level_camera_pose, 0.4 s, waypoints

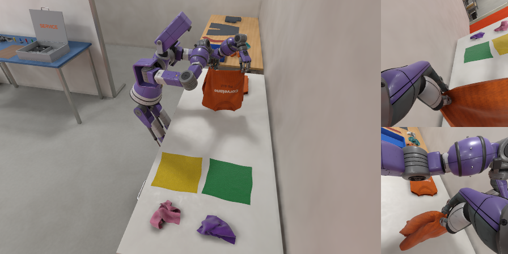R 170 737 1506, 0 100 0, 81 0 58, 0, tips 17 46 121, 22 60 126, 4 58 125, -13 53 122. L 388 738 1467, 3 100 -8, -33 8 94, 2, tips 15 -32 124, 21 -49 125, 2 -47 126, -13 -47 121. Base. Camera 1956, 1 66 75, 100 -2 0
R542684626500600500581500558000t500500500i500500500m500500500r500500500 L597685617503600492467508594002t500500500i500500500m500500500r500500500 B500500500

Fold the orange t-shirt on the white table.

R542684627t502524487i497478490m500490495r500500499 L597684617503600492466509594000t505462482i497523488m504511494 B499509500
